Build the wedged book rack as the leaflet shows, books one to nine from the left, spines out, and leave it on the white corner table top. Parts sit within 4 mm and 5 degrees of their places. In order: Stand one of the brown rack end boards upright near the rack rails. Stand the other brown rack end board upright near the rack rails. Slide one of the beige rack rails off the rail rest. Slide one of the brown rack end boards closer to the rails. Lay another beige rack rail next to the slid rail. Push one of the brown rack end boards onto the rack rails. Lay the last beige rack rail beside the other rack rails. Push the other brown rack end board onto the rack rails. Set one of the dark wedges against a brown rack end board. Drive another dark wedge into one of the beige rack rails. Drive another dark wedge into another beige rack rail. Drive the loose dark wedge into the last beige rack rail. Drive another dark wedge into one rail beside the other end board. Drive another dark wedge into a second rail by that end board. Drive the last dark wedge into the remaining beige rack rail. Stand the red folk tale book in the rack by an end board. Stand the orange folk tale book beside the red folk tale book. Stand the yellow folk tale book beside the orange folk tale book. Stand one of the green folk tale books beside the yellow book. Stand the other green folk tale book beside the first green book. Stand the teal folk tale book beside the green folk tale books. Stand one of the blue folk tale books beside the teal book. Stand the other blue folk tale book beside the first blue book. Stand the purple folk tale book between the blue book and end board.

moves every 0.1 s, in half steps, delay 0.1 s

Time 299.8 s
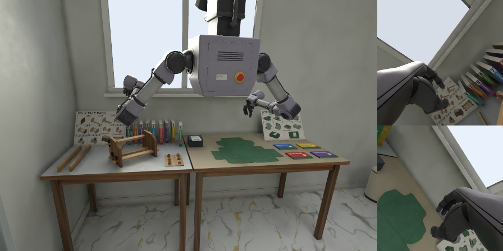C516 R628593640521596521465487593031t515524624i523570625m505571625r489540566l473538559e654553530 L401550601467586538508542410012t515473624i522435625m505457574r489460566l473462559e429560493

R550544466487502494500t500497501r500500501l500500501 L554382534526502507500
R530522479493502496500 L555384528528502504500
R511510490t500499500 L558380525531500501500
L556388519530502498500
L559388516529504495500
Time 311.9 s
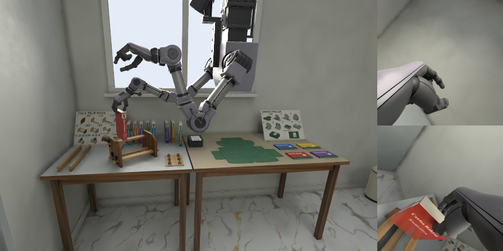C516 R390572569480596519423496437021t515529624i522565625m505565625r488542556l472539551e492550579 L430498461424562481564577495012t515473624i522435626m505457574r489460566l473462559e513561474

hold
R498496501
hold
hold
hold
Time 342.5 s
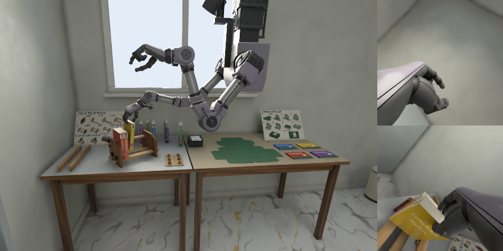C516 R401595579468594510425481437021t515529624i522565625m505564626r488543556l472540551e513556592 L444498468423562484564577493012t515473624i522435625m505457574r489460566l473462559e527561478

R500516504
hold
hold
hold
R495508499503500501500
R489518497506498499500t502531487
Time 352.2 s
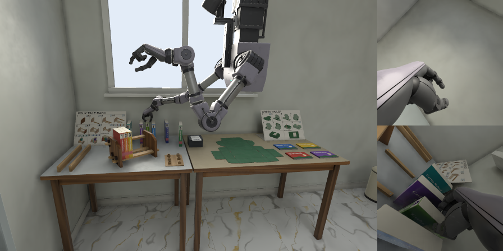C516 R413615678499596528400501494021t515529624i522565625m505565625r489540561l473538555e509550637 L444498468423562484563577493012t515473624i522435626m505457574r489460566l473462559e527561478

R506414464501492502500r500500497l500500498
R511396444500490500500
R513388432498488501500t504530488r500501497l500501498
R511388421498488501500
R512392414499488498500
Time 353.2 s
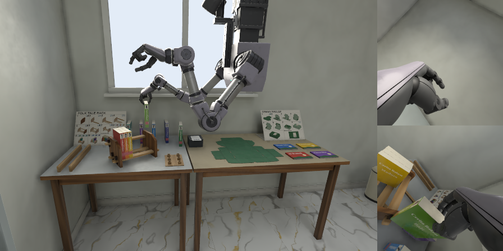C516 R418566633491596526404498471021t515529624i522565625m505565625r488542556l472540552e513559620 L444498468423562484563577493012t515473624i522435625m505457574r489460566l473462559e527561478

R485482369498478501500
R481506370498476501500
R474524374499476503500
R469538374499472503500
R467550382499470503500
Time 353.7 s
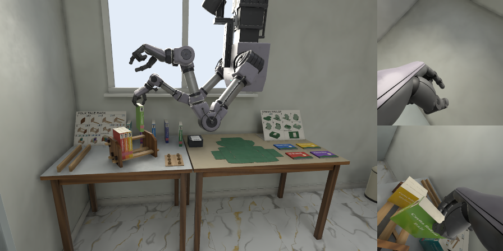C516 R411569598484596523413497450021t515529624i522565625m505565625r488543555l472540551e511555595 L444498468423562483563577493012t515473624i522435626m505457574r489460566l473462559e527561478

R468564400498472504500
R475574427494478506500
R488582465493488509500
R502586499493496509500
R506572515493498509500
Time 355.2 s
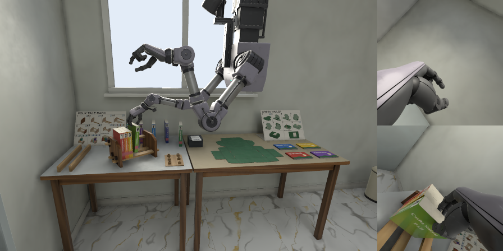C516 R407598584473595514423487437021t515529624i522565625m505565625r488543555l472540551e517559593 L444498468423562484563577493012t515473624i522435626m505457574r489460566l473462559e527561478

R497496499
hold
hold
hold
R496506500498500501500
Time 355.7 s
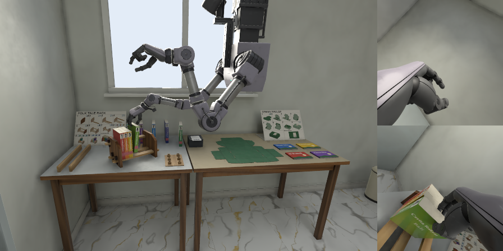C516 R407598584473595514423487437021t515529624i522565625m505565625r488543555l472540551e517559593 L444498468423562484563577493012t515473624i522435625m505457574r489460566l473462559e527561478

R491514501
R492516502499498503500
R494516501
R497514499498500501500
R499510498
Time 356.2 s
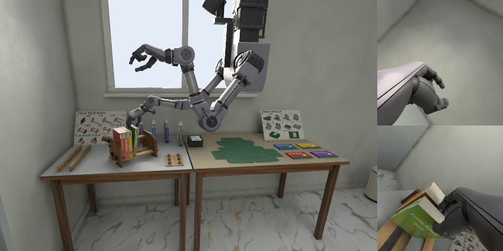C516 R405603584472595512424486437021t515529624i522565625m505565625r488543555l472540551e516559594 L444498468423562484563577493012t515473624i522435625m505457574r489460566l473462559e527561478

R499508498
R498510501
R498504501
hold
hold
R500500500t503523492i499488496m500488495
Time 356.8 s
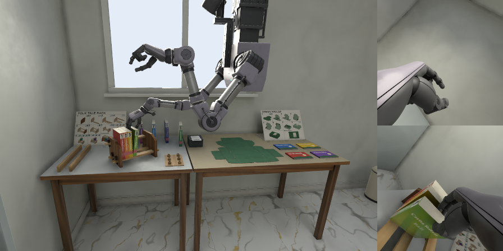C516 R405605584472595512424485437021t515529624i522565625m505565625r488543555l472540551e515559594 L444498468423562484563577493012t515473624i522435625m505457574r489460566l473462559e527561478

Rt501508498i500496499m500496499
Rt500499500i500501500m500501500
hold
R500500500i500501500m500501500
Rt500500499i500501500m500501500
Rt500498500i500503500m500503500
Rt500494500i500505500m500505500r500499503l500499502
Rr500499505l500499504
Rt500497500i500502500m500502500r500499505l500499504
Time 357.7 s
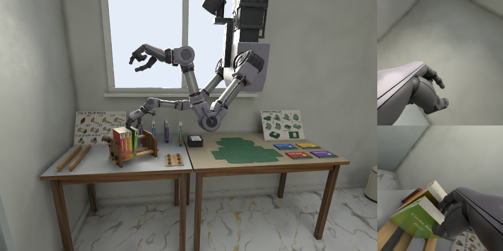C516 R405605584472595512424485437032t515524624i523571625m505571625r488542557l472540552e516559594 L444498468423562484563577493012t515473624i522435625m505457574r489460566l473462559e527561478

Rr500499506l500499505
R495496496r500499505l500499504
R491490493r500499505l500499504
R490486492
R493486492
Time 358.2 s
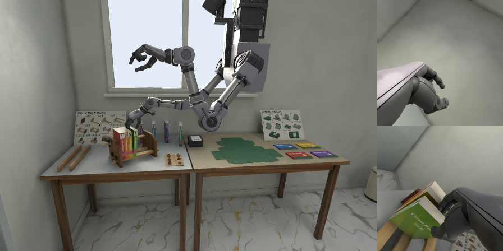C516 R404603583472595512424485437035t515522624i523572625m505572625r489540565l473538559e514557594 L444498468423562484563577493012t515473624i522435626m505457574r489460566l473462559e527561478

R493486492
R492482495
R497470499
R511462510502504499500
R540476539501512497500
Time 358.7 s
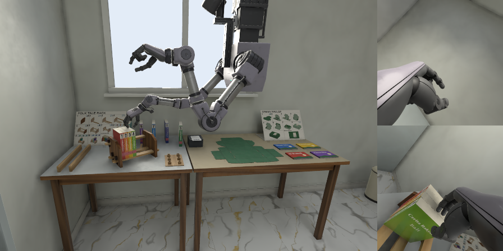C516 R403597582472595512424485437035t515522624i523571625m505572625r489540566l473538559e514557593 L444498468423562484563577493012t515473624i522435625m505457574r489460566l473462559e527561478

R570498567502520496500
R590512584502524496500
R591514586501524495500
R591514590501524495500
R590514588502522496500
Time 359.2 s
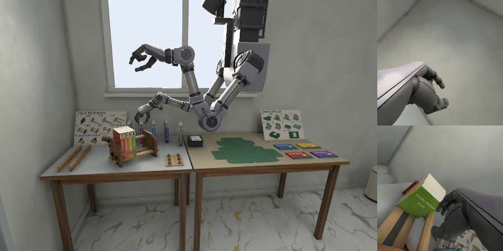C516 R423597602478596518413489453035t515522624i523572625m505572625r489540566l473538559e534571600 L444498468423562484563577493012t515473624i522435626m505457574r489460566l473462559e527561478

R592516587502520496500
R594516588501520495500
R592516587501520495500
R594518591502518496500
R593518589502518496500
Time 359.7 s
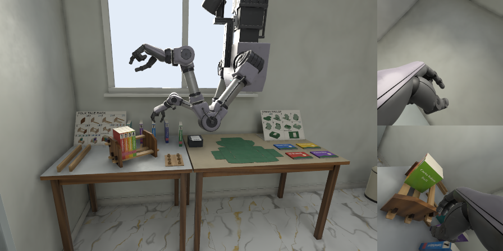C516 R448601626485596523405492470035t515522624i523572625m505572625r489540566l473538559e558579619 L444498468423562484563577493012t515473624i522435626m505457574r489460566l473462559e527561478

R593518589502518496500
R592520587502516496500
R592520585501516495500
R589520582501516497500
R579518574501512497500
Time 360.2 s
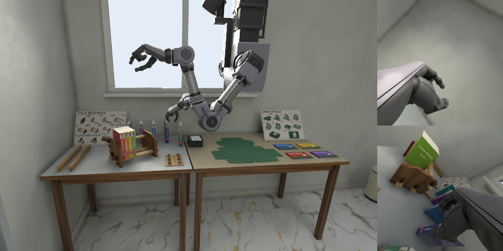C516 R474606650492596527401495486035t515522624i523572625m505572625r489540566l473538559e585569650 L444498468423562484563577493012t515473624i522435625m505457574r489460566l473462559e527561478

R562516556501510497500
R542510540
R520506518500504500500
hold
hold
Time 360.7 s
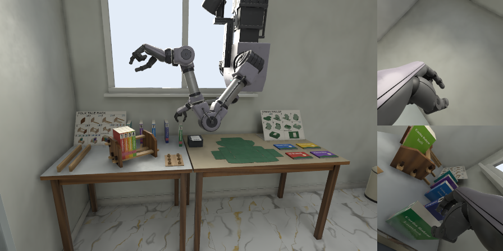C516 R486609661494596527400496493035t515522624i523572625m505572625r489540566l473538559e593557664 L444498468423562484563577493012t515473624i522435625m505457574r489460566l473462559e527561478

hold
hold
hold
R501516502
R501532502502498499500
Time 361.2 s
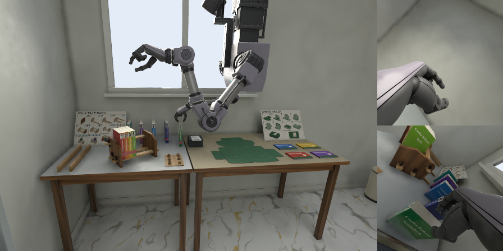C516 R486610661494596527400496493035t515522624i523572625m505572625r489540566l473538559e593558663 L444498468423562484563577493012t515473624i522435626m505457574r489460566l473462559e527561478

R502536499
R502530499500500500500
R501518502
hold
hold
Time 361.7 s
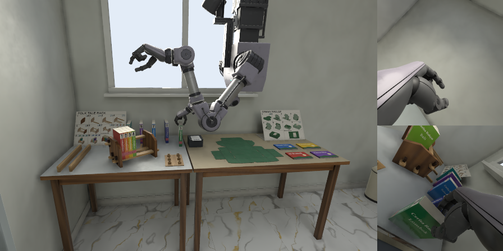C516 R487617661495596528400497492035t515522624i523572625m505572625r489540566l473538559e594562658 L444498468423562484563577493012t515473624i522435625m505457574r489460566l473462559e527561478

hold
Rt500502500i500497500m500496500
Rt500504500i500496500m500495500
Ri500496500m500495500
Rt500503501i500496500m500495500
Rt500503501i500496500m500495500
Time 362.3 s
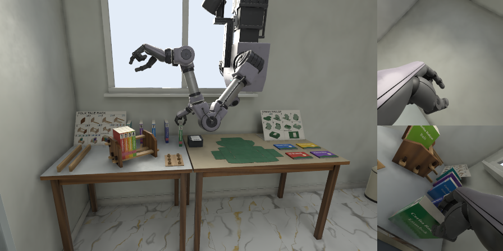C516 R487617661495596528400497492027t515525624i522568625m505567625r489540566l473538559e594561658 L444498468423562484563577493012t515473624i522435625m505457574r489460566l473462559e527561478

Rt500503500i500496500m500497500
Rt500499500i500495500m500501500
Rt500508498i500498499m500496498
Rt502520494i499492497m500490496r500500498l500500498
Rt503532489i499487496m500485494r500500497
R500494500t504533487i499485495m500484493l500500497
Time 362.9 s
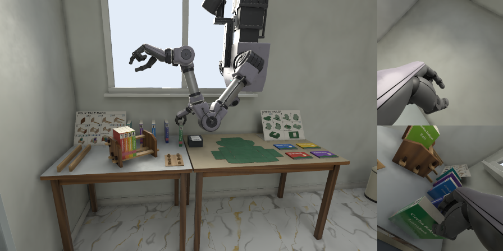C516 R487617661495596528400497492022t515528624i522564625m505564625r489540564l473538558e594561658 L444498468423562484563577493012t515473624i522435626m505457574r489460566l473462559e527561478

R499484498i499485495r500500497
R489464490500498500500i499484494r500500497l500500498
R470442473500494500500m500483493l500500498
R449426454498490501500r500500497l500500498
R433416435499488503500
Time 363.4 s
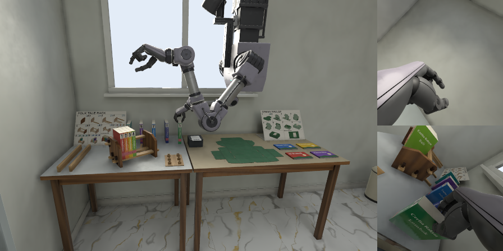C516 R481606656493596527401497488021t515529624i522564625m505564625r489540560l473538555e588563658 L444498468423562484563577493012t515473624i522435626m505457574r489460566l473462559e527561478

R425416426501486502500r500501497l500501498
R423420422500484500500
R422422423498484501500
R422424423498484501500r500501498l500501498
R419428418498482501500
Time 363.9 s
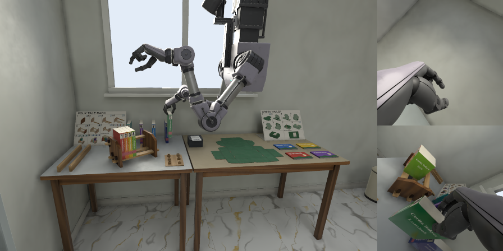C516 R460585635488596525404495474021t515528624i522564625m505564626r488541557l473539552e559577630 L444498468423562483563577493012t515473624i522435626m505457574r489460566l473462559e527561478

R417434415499482503500
R416442413499482503500
R412450408499480503500
R411464409499478503500
R410480407499476503500
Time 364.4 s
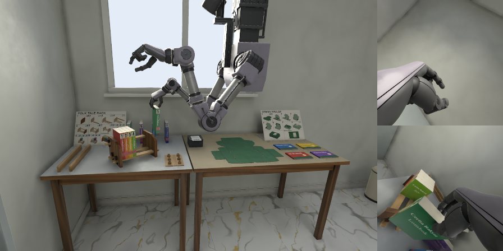C516 R436571610482596522410494456021t515528624i522564625m505564626r488542556l472540551e531570601 L444498468423562483563577493012t515473624i522435626m505457574r489460566l473462559e527561478

R407498406499476503500
R409518410498476504500
R418542421498478504500
R435562441496482505500
R459578466495488508500
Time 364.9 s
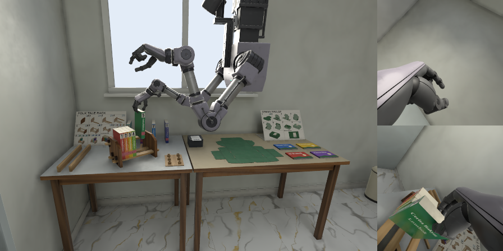C516 R413579587477596516422492438021t515528624i522564625m505564626r488542556l472540551e517559591 L444498468423562483563577493012t515473624i522435626m505457574r489460566l473462559e527561478

R486584497493494511500
R503580512492500510500
R507568516493502509500
R504542511
R501518506
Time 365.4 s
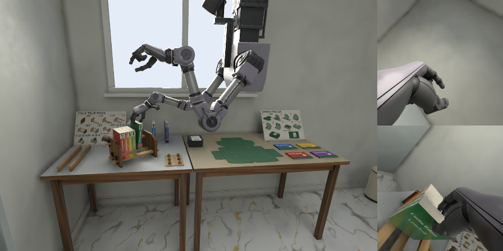C516 R412597588470595511424484437021t515528624i522564625m505564626r488542556l472540551e522564595 L444498468423562484563577493012t515473624i522435626m505457574r489460566l473462559e527561478

R500502504498500501500
hold
hold
R500498500
hold
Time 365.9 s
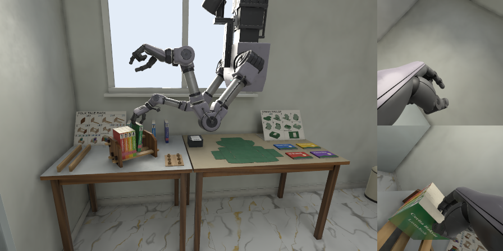C516 R412598588470595511424483437021t515528624i522564625m505564626r488542556l472540551e523564596 L444498468423562484563577493012t515473624i522435626m505457574r489460566l473462559e527561478

R497504499
R493512500500498500500
R489518502503496501500
R491518501
R496516500500498500500t503531488m500483492r500501500l500501500
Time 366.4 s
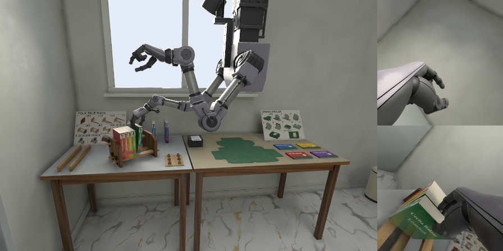C516 R410602588470595512425484435021t515528624i522564625m505564626r488542556l472540551e521564597 L444498468423562484563577493012t515473624i522435625m505457574r489460566l473462559e527561478

R497512499
R497510499
R499510498
R500506500
hold
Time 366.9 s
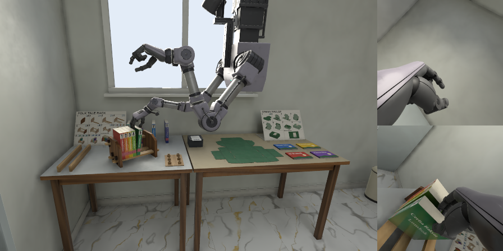C516 R410605588469595511426484435021t515528624i522564625m505564626r488543556l472541551e521563597 L444498468423562484563577493012t515473624i522435626m505457574r489460566l473462559e527561478

R502502499
hold
hold
R500498500
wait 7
R500500500t502522493i499489497m500488495
Rt501507498i500497499m500496498
Rt500499500i500501500m500501500
hold
Ri500501500m500501500
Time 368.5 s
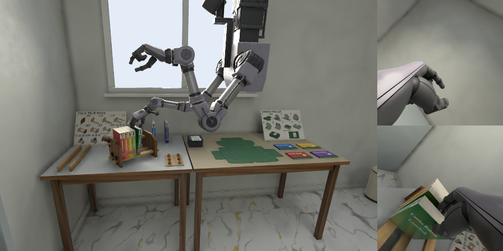C516 R410605588469595511426484435026t515526624i522566625m505566626r488543556l472541551e521563597 L444498468423562484563577493012t515473624i522435625m505457574r489460566l473462559e527561478

Rt500500499i500501500m500501500
Rt500497500i500503500m500503500
Rt500494500i501507500m500507500r500499503l500499503
Ri501506500m500506499r500497506l500499504
Rt500498500i500503500m500503500r500497507l500499504
R499500498r500498506l500499504
R495496496i500499500r500500504l500499504
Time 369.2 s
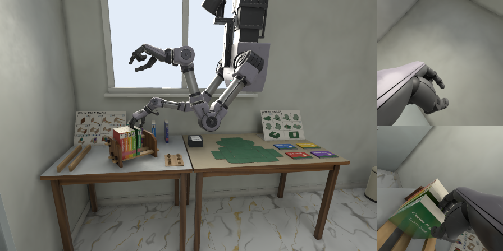C516 R410605588469595511426484435037t515521624i523573625m505572625r489540562l472539555e521563597 L444498468423562484563577493012t515473624i522435626m505457574r489460566l473462559e527561478

R493494492r500500503l500499503
R490490492l500499502
R490486492m500501500
R490482492
R492476495
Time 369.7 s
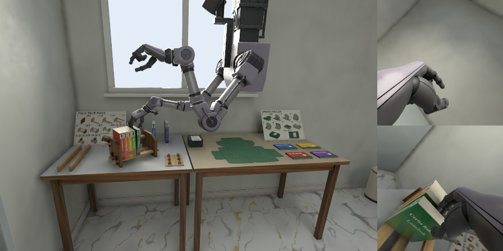C516 R408603587470595511426484435035t515521624i523570625m505572626r489540566l473538559e519562596 L444498468423562484563577493012t515473624i522435625m505457574r489460566l473462559e527561478

R496460509500504500500i500503501
R501446532502508499500
R503440571501514497500
R504436600500520496500
R505434614501522495500i500499499
